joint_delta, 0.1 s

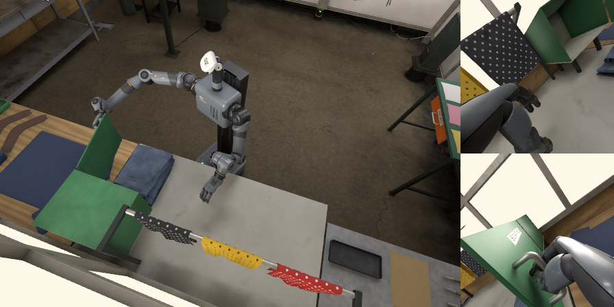R joints 73 74 -99 55 23 65 151, 684 -334 1114, -9 96 -25, 100 9 0, 0, tips 14 46 120, 24 49 124, 6 52 124, -13 46 119. L joints 15 18 18 128 17 -95 5, 538 381 1039, 24 2 -97, -97 -11 -24, 62, tips 17 -7 123, 27 -86 124, 6 -86 125, -16 -86 121. Torso joints 643. Base. Camera 849 749 2290, -41 -31 -86, -66 75 5

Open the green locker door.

R499479494457502526506500t508529483i498480490m500489494r500498499 L500500499501500499500501t500500500i500500500m500500500r500500500 B500500500
